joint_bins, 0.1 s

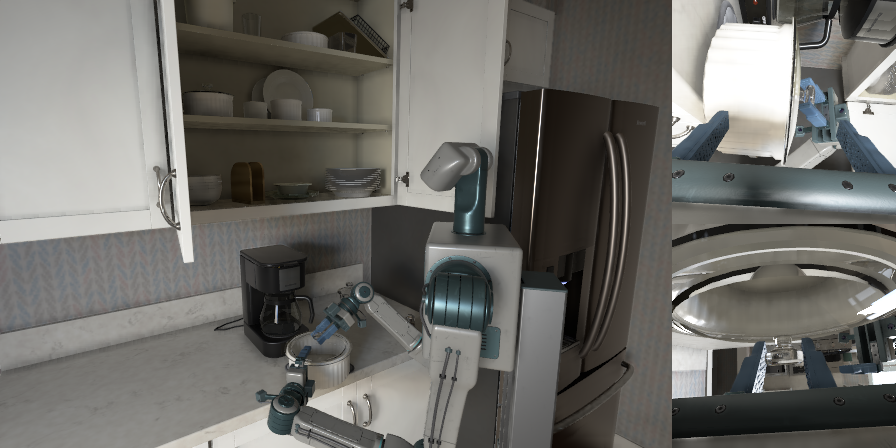R joints 0 3 132 40 -86 148, 490 -126 137, 56 60 -57, -73 68 0, 35. L joints 2 -6 101 83 -86 13, 481 -8 97, 10 -100 0, 0 0 100, 110. Torso joints 927. Camera 86 943 712, 30 -94 -17, -95 -30 -1

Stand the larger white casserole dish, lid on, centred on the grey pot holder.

125 121 131 117 129 129 0 128 128 128 128 128 128 255 128
